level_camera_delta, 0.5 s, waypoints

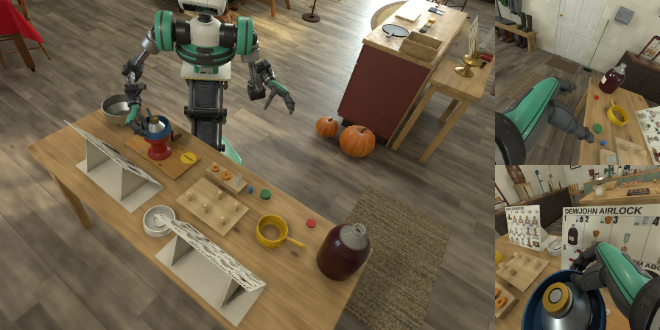R -383 986 1045, 63 68 -38, -47 -6 -88, 1, tips 15 38 124, 24 54 125, 6 53 125, -10 43 56, -22 42 51. L 217 842 1106, -11 59 -80, -99 0 13, 96, tips 15 12 123, 21 -106 124, 4 -106 125, -13 -107 122, -28 -104 102. Base. Camera 1182, 7 74 67, 100 -9 0

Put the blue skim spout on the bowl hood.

R500501500500500500514t500494500i500507500m500509500r500498504l500499504 L500500500 B500500500
